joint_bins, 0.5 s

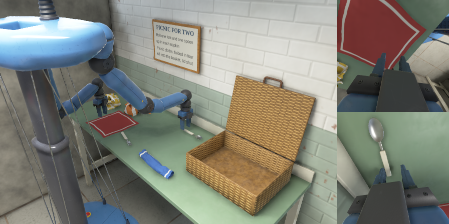R joints 19 30 58 0 -89 92, 583 -384 877, -1 0 -100, -94 35 1, 44. L joints -10 -4 115 0 -111 -80, 400 159 933, 0 0 -100, -100 0 0, 40. Torso joints 775. Base. Camera -755 -1024 1772, 77 44 -47, 48 -87 -3

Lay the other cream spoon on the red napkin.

133 145 92 128 147 123 119 128 128 128 128 128 128 108 128 128 128 128
